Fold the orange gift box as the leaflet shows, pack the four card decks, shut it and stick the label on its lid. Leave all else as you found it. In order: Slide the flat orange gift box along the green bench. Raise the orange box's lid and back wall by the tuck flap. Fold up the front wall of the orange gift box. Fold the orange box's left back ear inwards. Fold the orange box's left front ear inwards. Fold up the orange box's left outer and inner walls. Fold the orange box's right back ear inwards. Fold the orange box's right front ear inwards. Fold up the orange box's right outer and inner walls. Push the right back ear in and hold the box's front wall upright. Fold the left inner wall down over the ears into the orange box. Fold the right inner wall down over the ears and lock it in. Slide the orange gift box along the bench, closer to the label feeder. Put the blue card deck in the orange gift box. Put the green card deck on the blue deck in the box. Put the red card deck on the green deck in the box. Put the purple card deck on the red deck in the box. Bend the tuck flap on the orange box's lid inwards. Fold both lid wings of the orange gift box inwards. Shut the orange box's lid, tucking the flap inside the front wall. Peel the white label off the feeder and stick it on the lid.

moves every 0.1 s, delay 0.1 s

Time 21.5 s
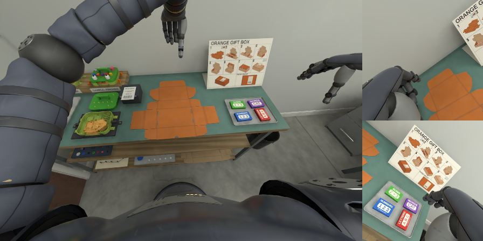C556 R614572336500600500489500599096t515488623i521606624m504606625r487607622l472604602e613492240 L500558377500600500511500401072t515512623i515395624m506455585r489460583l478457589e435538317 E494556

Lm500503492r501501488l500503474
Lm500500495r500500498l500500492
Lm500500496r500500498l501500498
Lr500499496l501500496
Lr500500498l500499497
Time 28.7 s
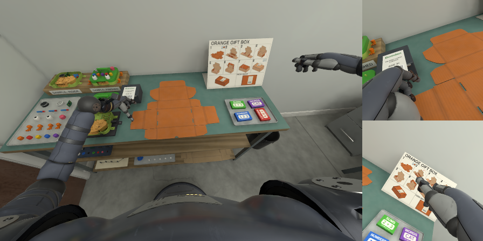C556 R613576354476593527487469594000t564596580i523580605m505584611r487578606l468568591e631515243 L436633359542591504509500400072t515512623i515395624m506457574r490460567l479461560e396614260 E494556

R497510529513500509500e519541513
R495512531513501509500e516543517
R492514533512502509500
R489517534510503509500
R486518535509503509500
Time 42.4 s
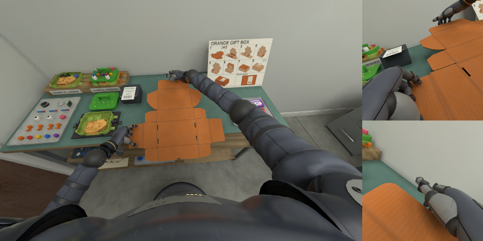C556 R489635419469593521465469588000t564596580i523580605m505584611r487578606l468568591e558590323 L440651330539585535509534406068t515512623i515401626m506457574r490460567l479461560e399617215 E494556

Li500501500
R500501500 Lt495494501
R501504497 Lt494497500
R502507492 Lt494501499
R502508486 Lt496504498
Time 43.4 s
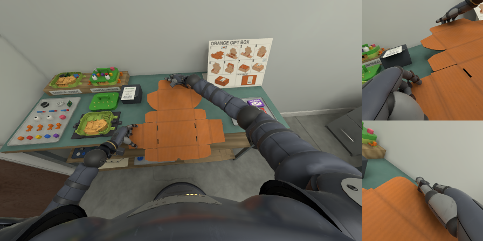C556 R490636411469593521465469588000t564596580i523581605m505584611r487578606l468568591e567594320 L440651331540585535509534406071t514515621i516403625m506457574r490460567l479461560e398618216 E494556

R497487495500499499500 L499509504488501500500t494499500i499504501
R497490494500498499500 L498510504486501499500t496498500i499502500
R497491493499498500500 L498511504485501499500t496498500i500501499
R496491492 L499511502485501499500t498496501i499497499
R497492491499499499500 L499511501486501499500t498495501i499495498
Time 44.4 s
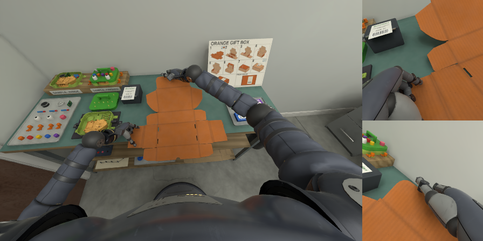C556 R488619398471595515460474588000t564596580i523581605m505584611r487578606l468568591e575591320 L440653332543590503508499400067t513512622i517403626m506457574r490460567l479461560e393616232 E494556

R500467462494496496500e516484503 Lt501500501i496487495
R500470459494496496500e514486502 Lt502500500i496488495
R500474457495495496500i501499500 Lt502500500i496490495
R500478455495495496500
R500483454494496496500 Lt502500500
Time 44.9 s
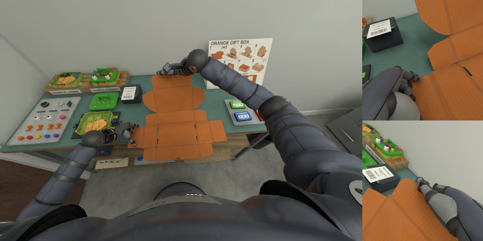C556 R489599372478598503451486586000t564596580i523580605m505584611r487578606l468568591e583582322 L440653332543590502507498400071t514512623i516394624m506457574r490460567l479461560e392616232 E494556

R500487453494496496500
R500491452495496496500
R501495451495495496500e502494501
R501500452495495495500i500499500
R501505452495496495500 Lt501501500
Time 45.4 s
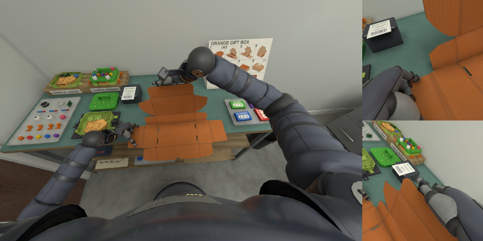C556 R490594347485599494445497583000t564596580i524580605m505584611r487578606l468568591e585580322 L440653332543590502507499400071t515512623i516394624m506457574r490460567l479461560e393616232 E494556

R500510452494496496500
R500513454495496496500
R500517457496496495500
R500520461496495496500i499500500 Li496493497
R501523467496496497500
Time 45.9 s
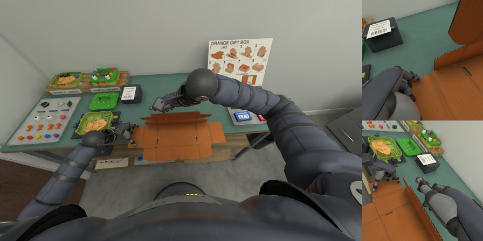C556 R491600318495599485438509578000t564596580i523579605m505584611r487578606l468568591e581585321 L440653332543590502507499400072t515513623i515394624m506457574r490460567l479461560e392616232 E494556

R502524472497497498500 Lt501500499i496494497
R502525475498497498500i500501500
R502524479498497498500 Lt502499500i496496498
R501521485498498499500 Lt498499500
R501517490 Lt500499500
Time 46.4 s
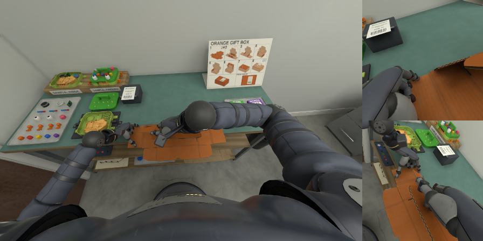C556 R493612304499598481434514574000t564596580i523580605m505584611r487578606l468568591e581591318 L440653332543590502507499400074t516513622i515392623m506457574r490460567l479461560e393616232 E494556

R500513493499499499500 Lt498499500i496498498
R500509496e501501499 Lt501499500
R499507498 Lt498499501i497498499
R499505499 Lt502499501
R499503500499500500500m501500500 Lt501498501i497499499
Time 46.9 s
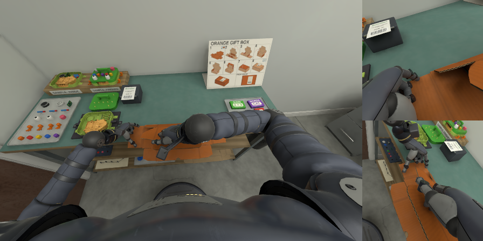C556 R493619299500598479434516573000t564596580i523580605m504584611r487578606l468568591e582595316 L440653332543590502507499400074t516514622i515393623m506457574r490460567l479461560e393616232 E494556

hold
Lt501498500i497499499
Lt501498500i497500499
Lt502497500i497502500
Rm500500501 Lt499497501i497504501
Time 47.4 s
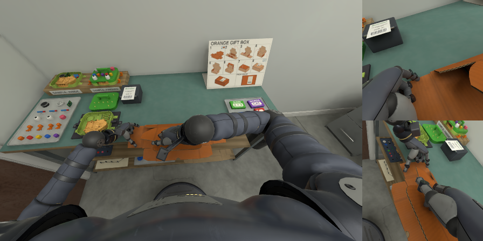C556 R493619299500598479434516573000t564596580i523580605m505584611r487578606l468568591e582595316 L440653332543590502507499400074t517513622i515393623m506457574r490460567l479461560e393616231 E494556

Lt502497501i498506502
Rm499501501 Lt500498501i498508502
Li498509503
Lt496497501i498511503
Lt500498501i498512503
Li498512503
Lt500498501i498512503
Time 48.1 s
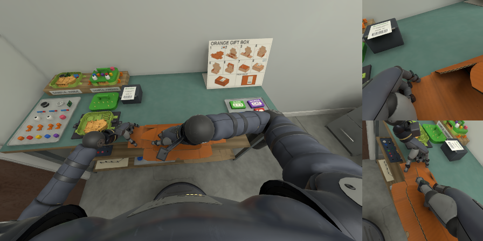C556 R493619299500598479434516573000t564596580i523580605m504584611r487578606l468568591e582595315 L440653332543590503508500400071t518512622i515397624m506457574r490460567l479461560e393616231 E494556

hold
Lt497498500i498512502
Lt500499500i498511502
Rm501500500
Lt497498501
Lt499499501i498511502
Lt497498501
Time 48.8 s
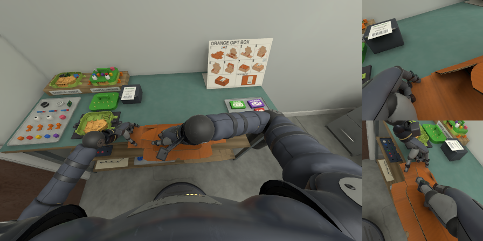C556 R493619299500598479434516573000t564596580i523580605m505584611r487578606l468568591e582595315 L440653332543590504508500400070t518512622i515398625m506457574r490460567l479461560e393616231 E494556

Lt498499500
Lt499499500
Lt500499500
Rm499500500
Lt501498501
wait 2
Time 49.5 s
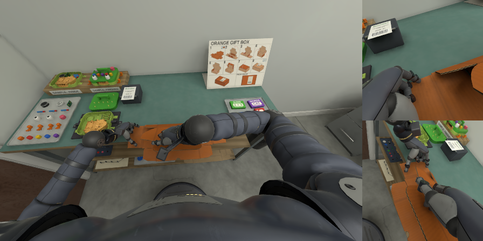C556 R493619299500598479434516573000t564596580i523580605m504584611r487578606l468568591e582595315 L440653333543590503508500400071t519513622i515398625m506457574r490460567l479461560e393616231 E494556

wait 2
Lt499498500
Rm501500500 Lt500498500
Lt501497500
Lt501497501
Lt500496501
Lt500495501
Lt500495501
hold
Rm500499500 L500509497t498498500
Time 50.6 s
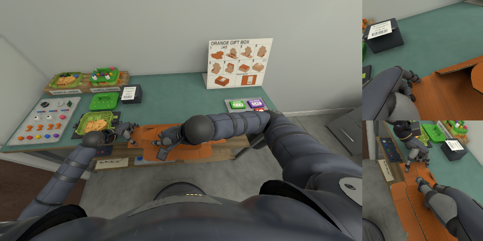C556 R493619299500598479434516573000t564596580i523580605m505584611r487578606l468568591e582595315 L440653332543590503508500400068t521510623i515397624m506457574r490460567l479461560e393616231 E494556

R499501500e501498498 Le503499500
Rm499499500e503495496 Lt497497500e505495499
R500502501e505493494 L500510497e506491499
Re506491493 Lt496498501e506488499
Re506490492 Lt495498501e506487499
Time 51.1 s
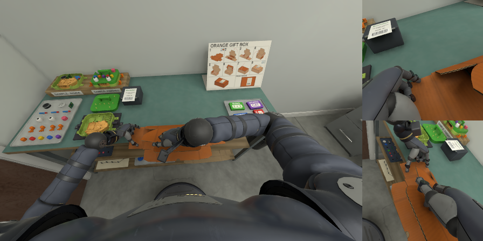C556 R493625299500598479434516573000t564596580i523580605m504584611r487578606l468568591e584597313 L440658333543590503508500400067t521509623i515398624m506457574r490460567l479461560e394618231 E494556

Re505490492 L500509497e506487499
R499500500m500500501e504490493 Lt494497500e506487499
Re504491494 Lt494497500e505489500
Rm501501501e503493496 Lt494497500e504492500
R500500501m501501500 Lt493497500
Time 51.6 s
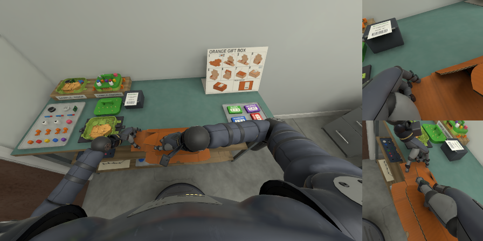C556 R493633299500598479434516573000t564596580i523580605m504584611r487578606l468568591e586601310 L440666333543590503508499400067t520509623i515398624m506457574r490460567l479461560e396620231 E494556

hold
R499500501 Lt492497500
Li499511502
Lt491497500
hold
Lt491497500
L499509497t490497500
hold
Lt490497500
Lt490496500i500511503
Lt489496500
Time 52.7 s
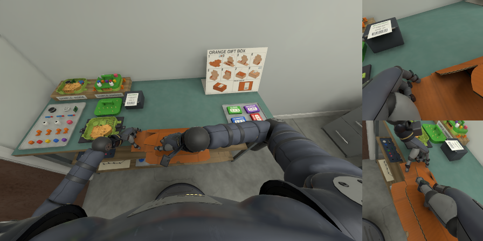C556 R493633299500598479434516573000t564596580i523580605m505584611r487578606l468568591e586600310 L440667333543590503509499400067t518509623i515398624m506457574r490460567l479461560e397619231 E494556

Rm499500500
R499499501
R498494501500502500500 Lt488497499
R497487503501503500500
R496479511501503501500
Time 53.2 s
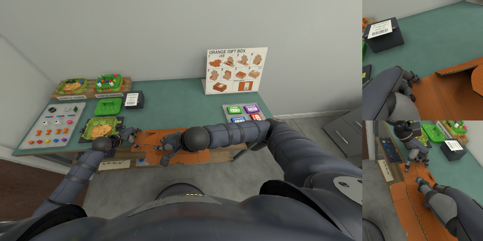C556 R493631299500598479435516574000t564596580i523580605m504584611r487578606l468568591e585600311 L440667333543590502509498400067t517509623i515398625m506457574r490460567l479461560e397619231 E494556

R497474521501503501500 Lt489496500
R497471530502504501500m501500500
R496470536503504502500
R497473540503504503500e504480509 Li499510502
R498477543503504503500e507481507
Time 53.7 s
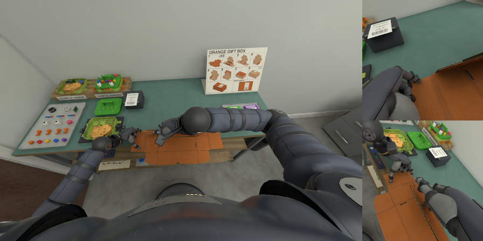C556 R491616313495598483440510579000t564596580i523581605m505584611r487578606l468568591e584591317 L440667333543590502509498400067t515510623i516399625m506457574r490460567l479461560e397619231 E494556

R499483547504504504500
R500488549504504504500 Lt490496499
R500492548504504504500 Lt490497499
R499495546505504504500
R499499544505504503500 Lt488496499
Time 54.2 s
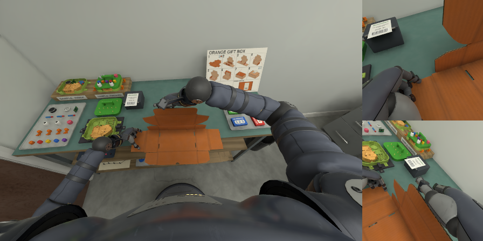C556 R491609339487599491445500584000t564596580i523581605m505584611r487578606l468568591e587586318 L440667333543590502509498400067t515509623i516399625m506457574r490460567l479461560e397620231 E494556

R499503542504503503500
R499506539504503503500 Li498509502
R499508536504503503500e499501500
R499509532503503503500e498501500 Lt489495500
R499509530503503503500e497503500
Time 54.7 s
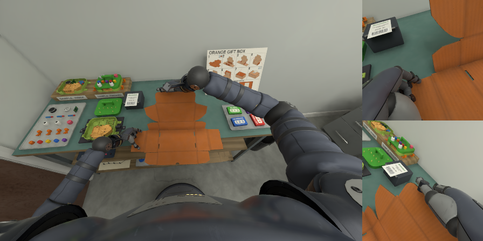C556 R490611361481598499451491587000t564596580i523581605m505584611r487578606l468568591e586587318 L440667333543590502509498400066t514509623i515399625m506457574r490460567l479461560e397620231 E494556

R498510528503502502500e496504500 Lt490496500
R498509525503502502500e495503500 Lt491496500i499508501
R498496523 Lt491497499i499507501
R500482518501500500500 Lt492497499
R504474499500495496500
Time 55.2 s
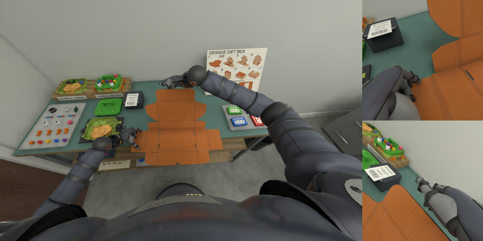C556 R490613374478597503454486588000t564596580i523581605m505584611r487578606l468568591e584587319 L440667333543590502509498400067t514510623i515399625m506457574r490460567l479461560e397620231 E494556

R509474478499491493500
R513476465498488491500 Li499508502
R515479459498487490500 Li499509502
R515481457498487489500 Lt491497500i499510502
R514485458498486489500 Lt489497500
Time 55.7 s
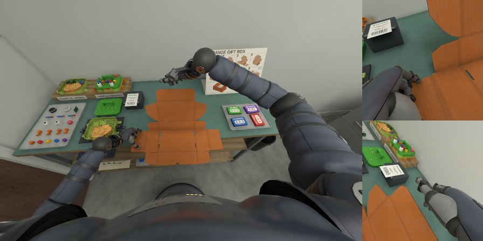C556 R497599360492600499436496577000t564596580i523581605m505584611r487578606l468568591e591577320 L440667333543590502508498400067t515509623i515399625m506457574r490460567l479461560e397620231 E494556

R514494463499484491500 Lt491497500
R515504470500484492500e516493494 L499510496
R515513475501484493500 Lt492496500
R514519480501483494500
R514525484502483494500 Lt492497499
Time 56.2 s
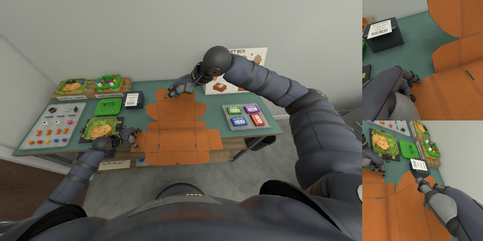C556 R507599342508600501417506555000t564596580i523581605m505584611r487578606l468568591e599574316 L440667333543590502509498400067t514510623i515399625m506457574r490460567l479461560e397620231 E494556

R514528487503483495500 Lt493497499
R514531488503483496500
R513533489503483496500 Lt492496500
R512538491504483497500 Lt493496500
R511543494504484499500 Lt494496501
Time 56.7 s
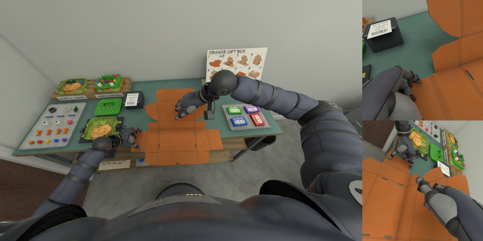C556 R515616335515598511404511525000t564596580i523581605m505584611r487578606l468568591e609580308 L440667333543590502508498400067t515510623i515399625m506457574r490460567l479461560e397619231 E494556

R508548500503487501500 Lt495496501
R504550506503490503500 Lt497497500
R501549508503492504500 Lt497497500
R500545509502494504500e500512492 Lt497497500
R500537508501495503500 Lt497497500
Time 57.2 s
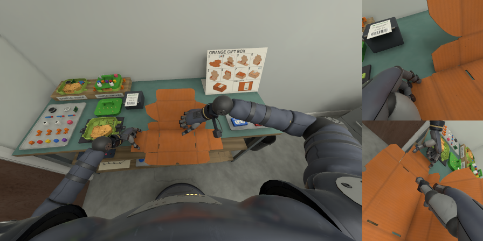C556 R518640336508598519400507506000t564596580i523581605m505584611r487578606l468568591e612587300 L440667333543590502508498400067t516510623i516399625m506457574r490460567l479461560e397619231 E494556

R500528506501496502500
R499516503 Li498510502
hold
hold
hold
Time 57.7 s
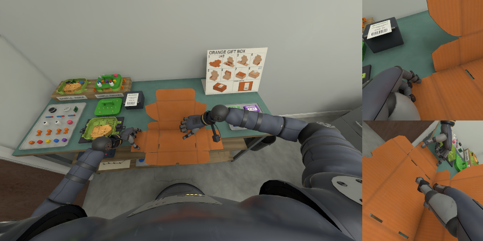C556 R518652339504598521400504501000t564596580i523581605m505584611r487578606l468568591e611590299 L440667333543590502508498400067t516510622i516399625m506457574r490460567l479461560e397619231 E494556

R500500501
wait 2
Li497510502
hold
Rt504495503i500501504m500498500
Rt512473518i498507513m499490496r500493498l501498499
Rt503441536i495517518m500471484r501480491l502489496
Rt471417540i494521513m501466473r502468476l506477486
Rt443419526i495512506m501474473r503471466l508475475
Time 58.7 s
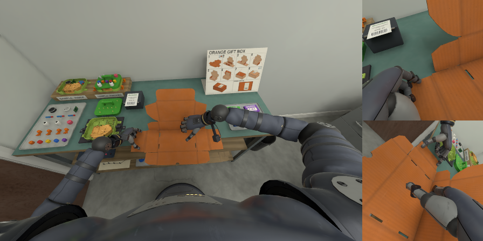C556 R518652339504598521400504501008t574556607i519595622m505563601r487564600l469561589e611590299 L440667333543590502508498400067t516510622i515399625m506457574r490460567l479461560e396619231 E494556

Rt454450509r502483472l510484475
Rt471474498i498502500m501497492l507493486
Rt489490497m500498494l503499494
Rt494496498i500502499r500500498l502500497
Rl501500498
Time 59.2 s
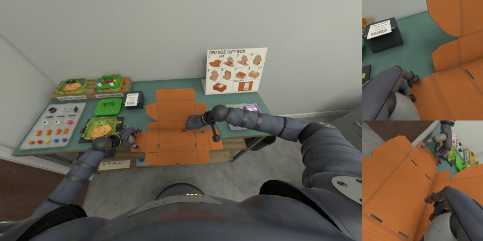C556 R518652339504598521400504501071t517488623i515604624m506545576r490540567l479539562e611590299 L440667333543590502508498400067t516510622i515399625m506457574r490460567l479461560e396619231 E494556

Rr500500499l500500498
Rl500500499
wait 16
Li497509501
hold
hold
Li497510502
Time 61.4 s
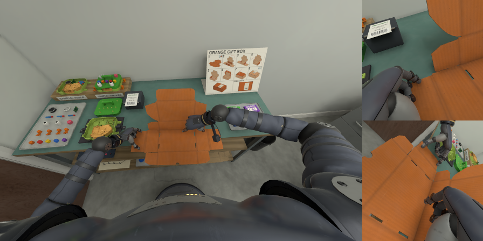C556 R518652339504598521400504501070t515488623i515601625m506544574r490540566l479539560e611590299 L440667333543590502507498400067t516510622i515399625m506457574r490460567l479461560e396619231 E494556

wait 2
R499511500500501501500 Li498510502
R499521500
R499525501500501500500
R499524501500502499500
R499519500
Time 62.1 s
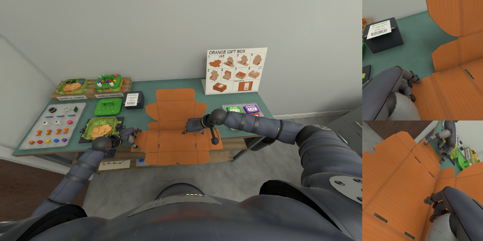C556 R518660339504598521400503502070t515488623i515601625m506544574r490540566l479539560e610594298 L440667333543590502507498400067t516510622i515399625m506457574r490460567l479461560e396619231 E494556

R499515500
R499512501
R499511501
R500511500500500500500i500505498
R500514501
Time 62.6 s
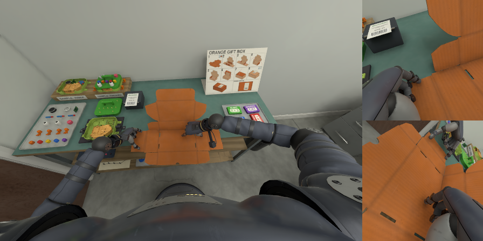C556 R517667339503598521400502503069t515488623i515601625m506544574r490540566l479539560e608597297 L440667333543590502508498400067t516509622i515398625m506457574r490460567l479461560e396619232 E494556

Ri501507498
Ri502508498
hold
R501512501i503506498
hold
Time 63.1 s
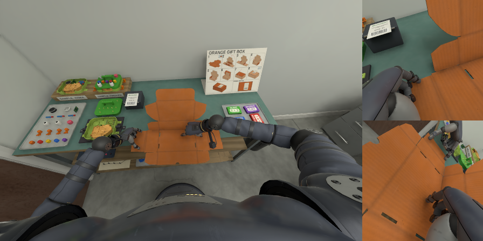C556 R517667339502598522400501503074t515487622i513607623m506544574r490540566l479539560e608597297 L440667333543590502508498400067t516509623i515398625m506457574r490460567l479461560e396619232 E494556

Ri504502500
hold
R501511501t500502500i505500500 Lt497497501i499512502
Ri505500500 L500501498t499486502i500506502
Rt500503500i505499501 L500488498t500482496i500503501
Rt500505502i504498502 L505476496501501500500t500485492
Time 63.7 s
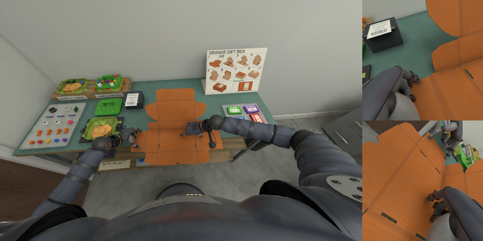C556 R517667339502598522400501504075t515487622i515609622m506544574r490540566l479539560e608597297 L440666332542591501508497400058t514501624i515400626m506457574r490460567l479461560e396619231 E494556

Rt501506502i504497502 L513469493505505501500t501488484i500497499
R501511503499499497500i504497502 L522478487508508502500t501489491i500503500r500500499
R501511507499497497500t500506501 L529493482510511502500t501488501i501519501m500500497r500500497l500500498
R500512512499496498500t499505501i503496502 L533502479511512502500t500500499i500502499m500499500r500500499l501500500
R500512515499496497500 L533505480512512502500t500503494i500500497m500500501r500500501l500500501
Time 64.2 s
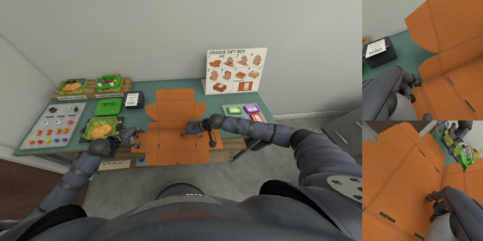C556 R517667341501598521400501501074t518488622i517609623m506544574r490540566l479539560e607597299 L451656325540591508494511401029t516480614i515415628m506457573r490460565l479461559e396618224 E494556

R500512516500496497500t496505501i500495502 L533506480512513502500t499506495i500499491l500500501
R501512514500496498500i500494502 L534505480512513502500t500501497i500508486
R502512510i499493503 L534504480512512502500i501511487
Rt496505501i499492503 L533505480512512502500t501490497i501509503m500500498r500499498l500500498
L533505480512512503500t500500499i500498500m500500499r500499500l501500500
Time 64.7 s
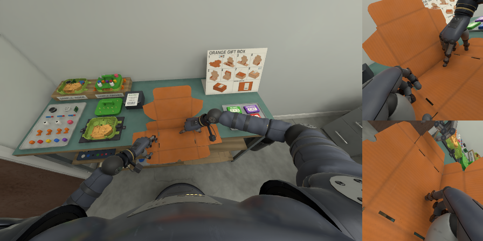C556 R516667346500598521400501495073t517488623i518609623m506544574r490540566l479539560e605596302 L470658313539590520470533411030t516484608i516422613m506457574r490460566l478461560e399618215 E494556

Ri498491503 L533505479512512503500t500499499i500501496
L532510481511512502500t500495499i501509491m500500498r500500498l500500499
Rt497504500i498490503 L530519482511512502500t499502500i500500493m500500501r500501500l500500501
Ri498490503 L521527492508508501500t500499500i499500500m500500501r500500499l500500499
R504511504i498489503 L509533505t499506501i499495498m500500502r500500501l500500501
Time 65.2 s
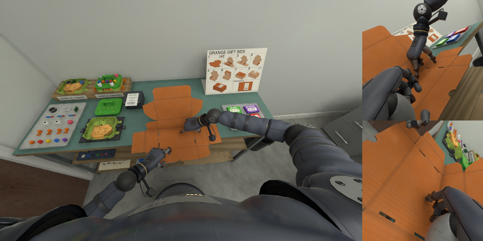C556 R516667346500598521400501495073t515488622i516608623m506544574r490540566l479539560e605596302 L486662303540586531451548427021t516478606i517428609m506457572r490460565l479461559e402619213 E494556

Rt498505501 L500526517500501500500r500500501
Ri499488504 L497512524t500503500i500498498
R504511504499500498500t499505501i499487504 L497501520
Ri500487504 L499495509498500500500
Rt500505502 L500490503498500501500
